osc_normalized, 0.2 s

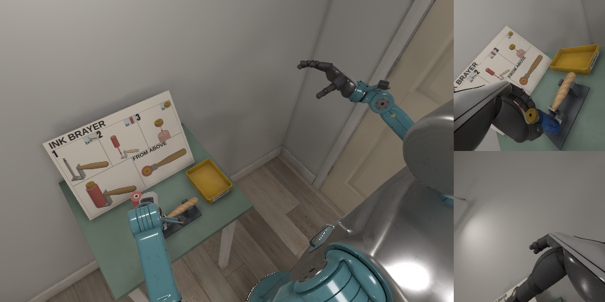R 466 -190 419, 30 95 4, 93 -30 19, 96, tips 15 -12 123, 21 106 124, 4 106 125. L 489 353 122, -1 2 -100, -95 33 1, 35, tips 15 -21 124, 24 -72 125, 7 -72 125. Base. Camera 77 450 976, 45 -40 -80, -60 -80 6

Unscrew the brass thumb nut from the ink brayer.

[0.000, 0.000, 0.000, 0.000, 0.000, 0.000, -1.00, 0.000, 0.000, 0.000, 0.000, 0.000, 0.000, 0.000, 0.000, 0.000, 0.000, 0.004, 0.000, -0.013, 0.005, -0.626, 0.26, 0.000, 0.000, 0.000, 0.000, 0.000, 0.000, 0.000, 0.000, 0.000, 0.000, 0.000, 0.000]
